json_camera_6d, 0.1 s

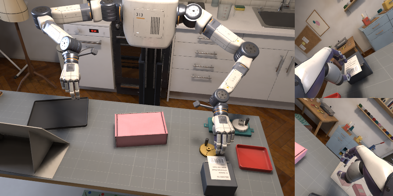R -311 -14 1106, 1 91 42, 12 41 -90, 30, tips 15 24 124, 24 69 126, 6 69 125, -10 40 66, -21 39 59. L 294 211 1047, -4 99 17, 2 -16 99, 34, tips 15 -22 125, 24 -71 125, 6 -71 125, -10 -40 66, -21 -39 60. Base. Camera 1802, 2 -77 -63
{"right": {"position": [-0.311, -0.014, 1.106], "rotation": [0.993, -0.055, 0.104, 0.118, 0.413, -0.903], "gripper": 0.030, "thumb": [0.015, 0.024, 0.124], "index": [0.024, 0.069, 0.126], "middle": [0.006, 0.069, 0.125], "ring": [-0.010, 0.040, 0.066], "little": [-0.021, 0.039, 0.059]}, "left": {"position": [0.294, 0.211, 1.047], "rotation": [-0.999, -0.041, 0.013, 0.020, -0.165, 0.986], "gripper": 0.034, "thumb": [0.015, -0.022, 0.125], "index": [0.024, -0.071, 0.125], "middle": [0.006, -0.071, 0.125], "ring": [-0.010, -0.040, 0.066], "little": [-0.021, -0.039, 0.060]}, "base": [0.000, 0.000, 0.000]}

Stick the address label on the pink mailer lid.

{"right": {"position": [-0.311, -0.014, 1.106], "rotation": [0.993, -0.055, 0.104, 0.118, 0.414, -0.903], "gripper": 0.030, "thumb": [0.015, 0.024, 0.124], "index": [0.024, 0.069, 0.126], "middle": [0.007, 0.069, 0.125], "ring": [-0.010, 0.040, 0.066], "little": [-0.021, 0.039, 0.059]}, "left": {"position": [0.294, 0.216, 1.050], "rotation": [-0.999, -0.041, 0.007, 0.014, -0.162, 0.987], "gripper": 0.034, "thumb": [0.015, -0.022, 0.124], "index": [0.024, -0.071, 0.125], "middle": [0.006, -0.071, 0.125], "ring": [-0.010, -0.040, 0.066], "little": [-0.021, -0.039, 0.060]}, "base": [0.000, 0.000, 0.000]}
